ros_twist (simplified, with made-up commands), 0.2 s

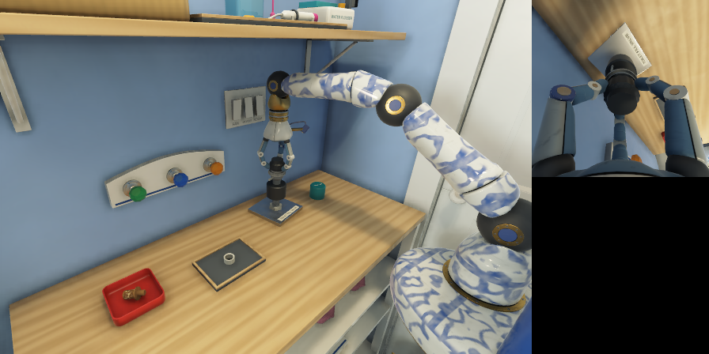R 614 215 179, -1 0 -100, -67 75 1, 43, tips 0 -28 145, 27 16 146, -26 13 145. Camera -77 687 552, 76 -47 -45, -52 -85 2

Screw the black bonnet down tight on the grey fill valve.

twist: {linear: {x: 0.000, y: 0.001, z: -0.006}, angular: {x: -0.05, y: -0.03, z: -2.03}}
gripper: {position: 0.028}
thumb: {thumb_x: 0.000, thumb_y: 0.000, thumb_z: 0.000}
index: {index_x: 0.000, index_y: 0.000, index_z: 0.000}
middle: {middle_x: 0.000, middle_y: 0.000, middle_z: 0.000}
